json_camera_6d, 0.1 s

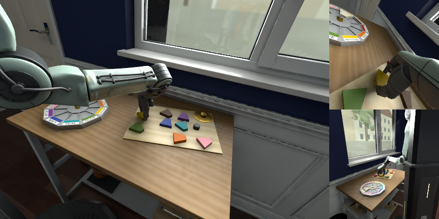R -101 18 708, -10 83 54, -35 -54 77, 29, tips 20 22 148, 19 88 150, 8 52 85, -14 48 76. Camera 440, 10 -84 -54
{"arm": {"position": [-0.101, 0.018, 0.708], "rotation": [-0.932, 0.112, -0.345, -0.348, -0.540, 0.766], "gripper": 0.029, "thumb": [0.020, 0.022, 0.148], "index": [0.019, 0.088, 0.150], "middle": [0.008, 0.052, 0.085], "ring": [-0.014, 0.048, 0.076]}}

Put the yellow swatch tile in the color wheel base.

{"arm": {"position": [-0.099, 0.001, 0.698], "rotation": [-0.934, 0.110, -0.341, -0.344, -0.541, 0.768], "gripper": 0.014, "thumb": [0.021, 0.036, 0.146], "index": [0.021, 0.075, 0.148], "middle": [0.008, 0.052, 0.081], "ring": [-0.014, 0.048, 0.074]}}
